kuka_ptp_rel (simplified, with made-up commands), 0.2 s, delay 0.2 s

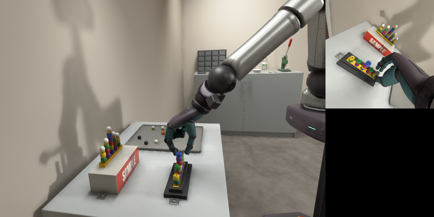R joints -41 40 -26 93 -14 20 48, 620 174 73, 0 0 -100, 98 -20 0, 18, tips 15 30 125, 23 63 126, 6 63 126, -10 40 65, -22 40 58. Torso joints 634. Base. Camera 691 768 365, -3 -96 -26, -100 5 -5

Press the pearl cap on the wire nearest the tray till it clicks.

PTP_REL {A1 0.08, A2 0.02, A3 0.05, A4 -0.11, A5 0.03, A6 0.07, A7 -0.07}
SET_little({little_x 0.9, little_y -0.5, little_z 1.0})
